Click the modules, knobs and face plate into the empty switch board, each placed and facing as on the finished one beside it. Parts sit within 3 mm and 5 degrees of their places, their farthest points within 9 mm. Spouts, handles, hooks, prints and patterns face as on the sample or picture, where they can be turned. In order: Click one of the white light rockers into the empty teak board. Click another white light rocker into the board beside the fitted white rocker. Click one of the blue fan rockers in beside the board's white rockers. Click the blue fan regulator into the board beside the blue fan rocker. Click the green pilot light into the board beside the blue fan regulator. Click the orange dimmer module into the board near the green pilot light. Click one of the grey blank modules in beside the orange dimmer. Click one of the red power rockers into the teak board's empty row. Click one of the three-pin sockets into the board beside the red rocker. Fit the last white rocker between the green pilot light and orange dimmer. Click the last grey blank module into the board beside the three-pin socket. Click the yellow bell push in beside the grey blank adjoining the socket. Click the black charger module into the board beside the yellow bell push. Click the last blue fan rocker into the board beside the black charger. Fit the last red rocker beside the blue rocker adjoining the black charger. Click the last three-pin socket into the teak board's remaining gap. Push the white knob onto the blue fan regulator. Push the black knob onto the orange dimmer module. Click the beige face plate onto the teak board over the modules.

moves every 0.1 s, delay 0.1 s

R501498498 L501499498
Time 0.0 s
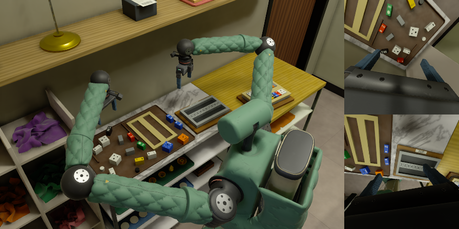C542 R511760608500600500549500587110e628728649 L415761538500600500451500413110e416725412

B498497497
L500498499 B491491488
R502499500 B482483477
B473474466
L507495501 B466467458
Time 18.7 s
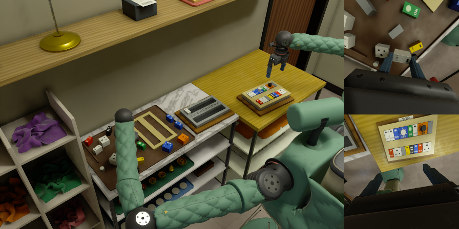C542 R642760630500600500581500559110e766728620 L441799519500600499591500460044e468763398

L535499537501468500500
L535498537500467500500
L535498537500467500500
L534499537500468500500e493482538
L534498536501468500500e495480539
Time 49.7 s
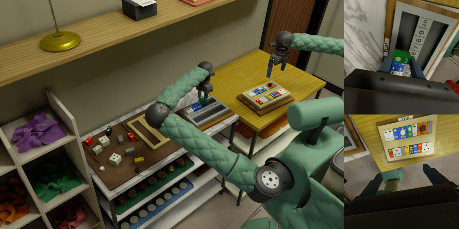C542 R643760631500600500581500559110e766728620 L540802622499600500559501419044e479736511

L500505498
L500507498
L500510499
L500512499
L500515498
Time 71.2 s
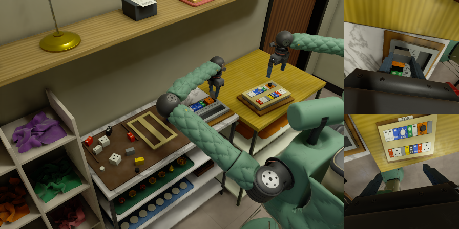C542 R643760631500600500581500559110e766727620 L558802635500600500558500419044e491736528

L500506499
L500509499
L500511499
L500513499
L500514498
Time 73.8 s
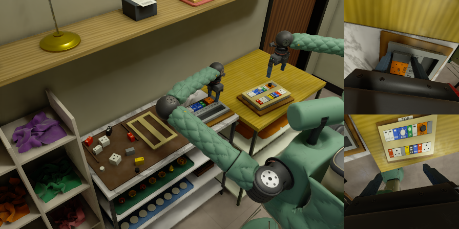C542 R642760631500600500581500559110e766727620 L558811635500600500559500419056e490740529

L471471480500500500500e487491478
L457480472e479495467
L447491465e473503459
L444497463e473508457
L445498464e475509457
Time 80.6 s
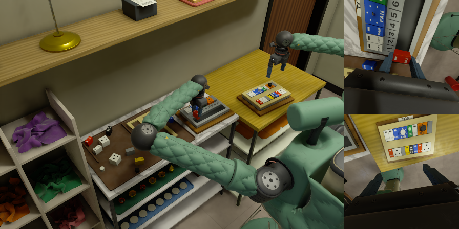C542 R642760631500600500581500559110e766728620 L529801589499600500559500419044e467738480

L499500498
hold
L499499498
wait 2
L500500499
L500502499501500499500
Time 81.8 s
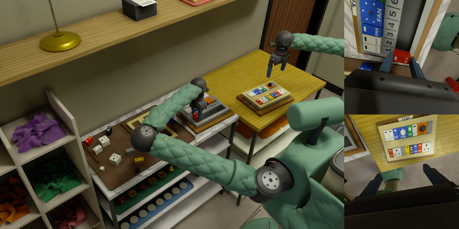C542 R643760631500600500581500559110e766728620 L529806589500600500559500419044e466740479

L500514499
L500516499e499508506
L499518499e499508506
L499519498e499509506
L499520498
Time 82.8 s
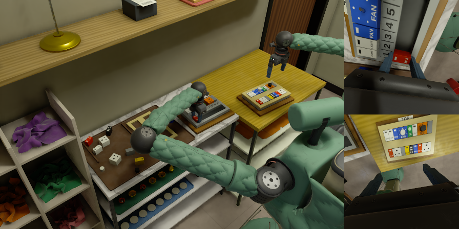C542 R642761631500600500581500559110e766727620 L529812589500600501559501419044e465743480

hold
hold
hold
L499500498499499500512
hold
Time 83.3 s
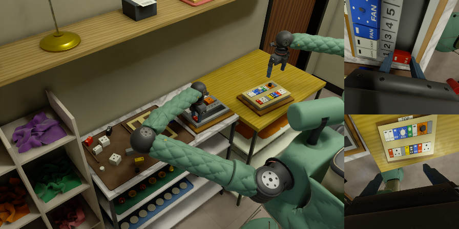C542 R643760631500600500581500559110e766728620 L529812589500600501559501419044e465743480

hold
hold
L500497499
L500490499500500500500
L499482498500500500503
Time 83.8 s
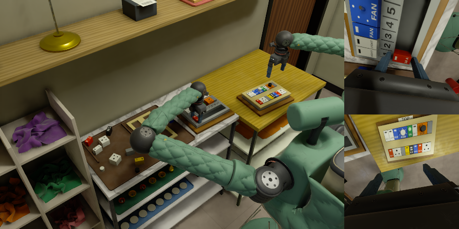C542 R642760631500600500581500559110e766728620 L529812589500600500559500419056e465743480

L490474496500497500500
L479470493500493500500e500490486
L462477487500487500500e496495474
L448485483501481500500e493503466
L441495481500479500500e492509465
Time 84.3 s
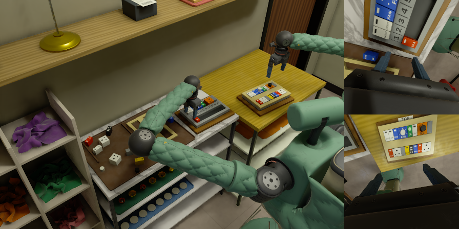C542 R643760631500600500581500559110e766728620 L520801586500600500567500426059e465739472

L441498481500479500500e494509469
L440499481500478500500e495509470
L442499481500478500500e496509473
L441499481500478501500e497509476
L440499481500479501500e498508480
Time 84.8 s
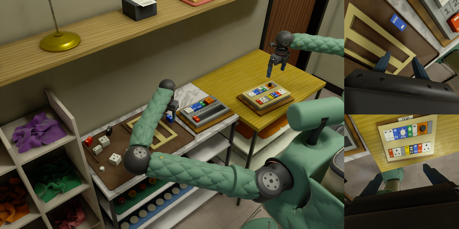C542 R643760631500600500581500559110e766728620 L485800576501600500592499462059e461743452

L439499481500478501500
L441499482500478500500
L441499481500478500500
L441499481500479501500e499506491
L441498482500479501500e500502494
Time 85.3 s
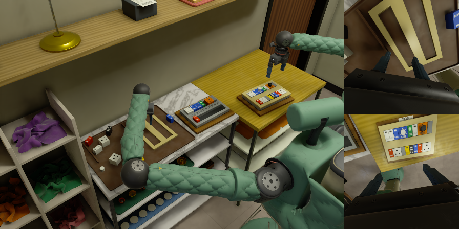C542 R642760630500600500581500559110e766728620 L453800566501600500600499501059e460748440

L440498482500478501500e500501497
L440498481500478501500
L442499482500479501500
L442501482500479500500
L444503483500479500500e498503512
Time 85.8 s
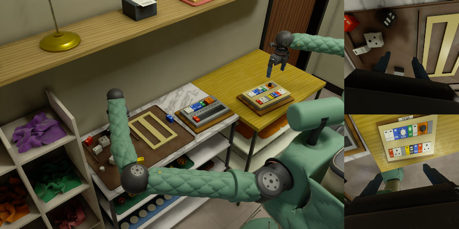C542 R642760630500600500581500559110e766728620 L421800556500600500592500540059e460750435

L451509485500482501500e498504512
L464513489500487501500e498505512
L478515493500492501500
L490513497500496501500
L498508499
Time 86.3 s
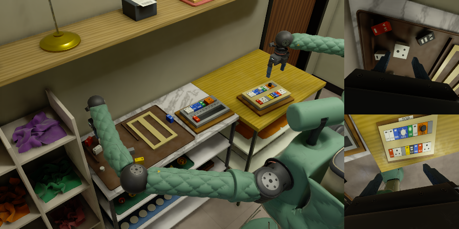C542 R642760630500600500581500559110e766728620 L401806550501600501579499562059e460752437

hold
hold
hold
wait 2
L503498500
L503497501
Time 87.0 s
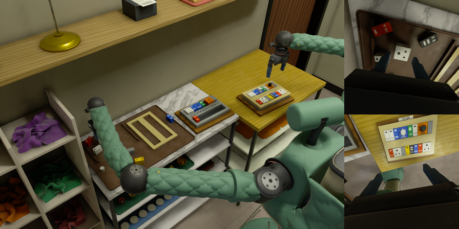C542 R642760630500600500581500559110e766728620 L400808550500600500578500563059e459753437

hold
hold
hold
L501507498
L501516498499500501500
L501519498
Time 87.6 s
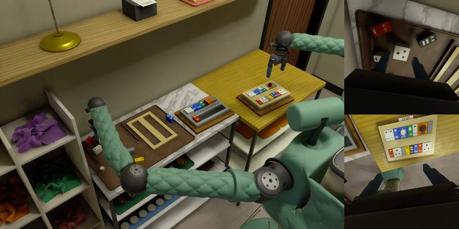C542 R642760630500600500581500559110e766728620 L401809550500600500578500562059e459753437

L502514500
L501509499
L501504499500500500460
L501500500500500500460
L501498500500500500460
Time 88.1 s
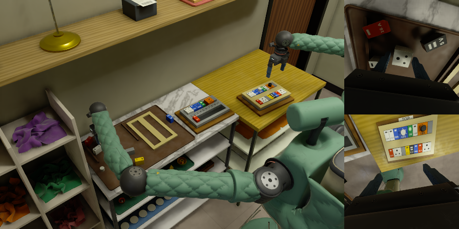C542 R642760630500600500581500559110e766728620 L400817550499600499578501562052e459756437

L501498500500500500490
L501496500500500500490
L502489500500500500490
L502479500
L505466500500501500500e502488507
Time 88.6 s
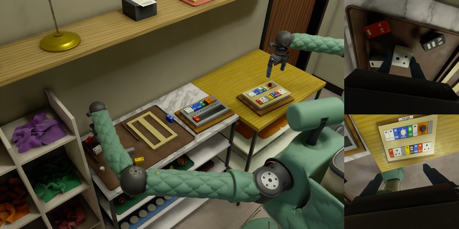C542 R642760630500600500581500559110e766728620 L400815550500600499578501562044e459756438

L512458503500503500500e502486508
L532464509500510500500e502487505
L551475516500518500500e502491503
L561488519500522500500e501495504
L564495520500522500500e500497507
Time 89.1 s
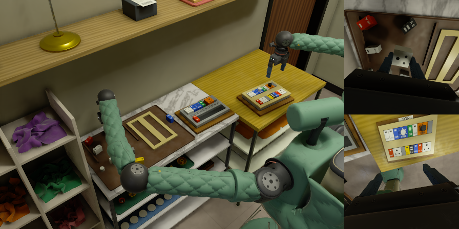C542 R642760630500600500581500559110e766728620 L416799555499600500588501547044e460750436

L564498520500522499500e500496510
L564499520500522499500e500496513
L565499520500523499500e499498518
L566499520500523499500e500495520
L566499520500523499500
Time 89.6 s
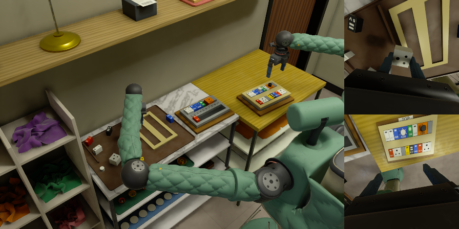C542 R642760630500600500581500559110e766728620 L446798565499600500599501512044e461747439

L566499520500523500500
L564499520500522500500e501493530
L563499520500522499500e502492532
L564499520500523499500e502494535
L564499520500523499500e503494538
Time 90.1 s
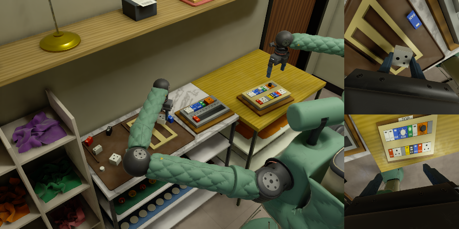C542 R642760631500600500581500559110e766728620 L483798577499600500594501467044e461743450

L564499520500522499500e505492541
L563499519500522500500e507493543
L563499519501522500500e509494545
L560499518501521499500e510495545
L555501516500519499500e510497543
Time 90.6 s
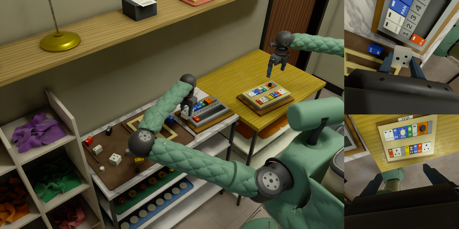C542 R643760631500600500581500559110e766728620 L517799588499600500573501431044e465738471

L546503513500515499500e510499539
L532505509500509499500
L519506505
L509504501501501500500
hold
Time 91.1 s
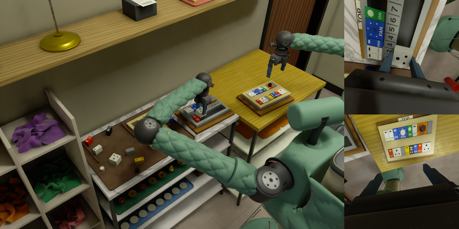C542 R642760631500600500581500559110e766728620 L536802594500600500558500419044e469737487

hold
hold
hold
hold
L498499498
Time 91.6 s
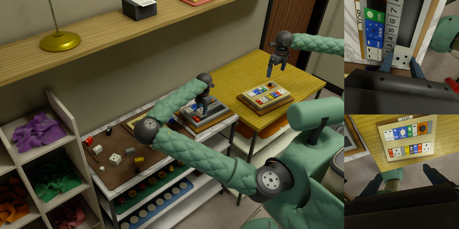C542 R643760631500600500581500559110e766728620 L536802594500600501558501419044e469737487

hold
L498499498
hold
hold
hold
L500501499499499501500
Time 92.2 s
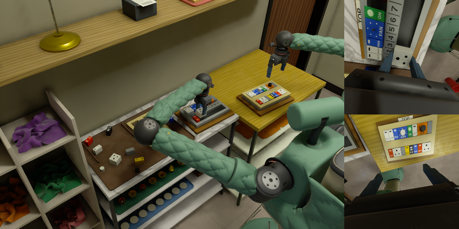C542 R643760631500600500581500559110e766728620 L535802594500600501558501419044e469737486

L500503499497499502500
L500505499
L501507498
L501511498
L500513498
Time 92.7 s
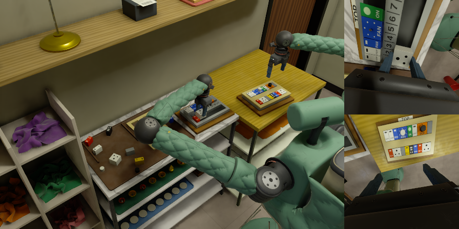C542 R643760631500600500581500559110e766728620 L536805594498600498559499419044e469737488

L499515499
L499515499e500507506
L500516498
L500519498
L500519498
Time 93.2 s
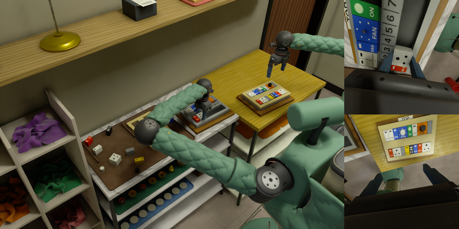C542 R643760631500600500581500559110e766728620 L536811594498600498559500419044e469740489

L500522498
L500520499
L500518499
L500510499
L500502498
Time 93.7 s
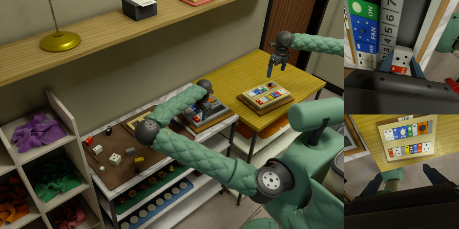C542 R643760630500600500581500559110e766728620 L536813594498600499559500419044e468741490

L500500498
hold
hold
L500500499
L500500499499500500512
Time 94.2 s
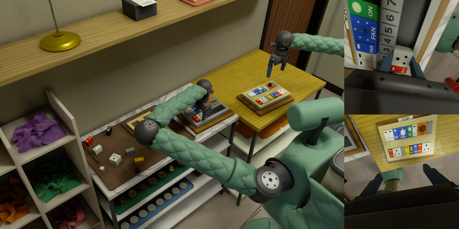C542 R643760631500600500581500559110e766728620 L536813594498600498559500419044e468741489

hold
hold
hold
L500497498
L500490498
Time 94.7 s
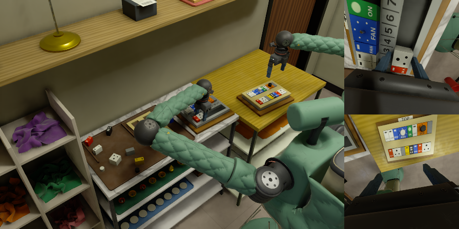C542 R643760631500600500581500559110e766728620 L536813594498600498559499419056e468741490

L498481498501500500503e502493499
L490473495501497500500e500490491
L478470489500493500500e497491482
L460476482500486500500e492498469
L448487477501481500500e489505460
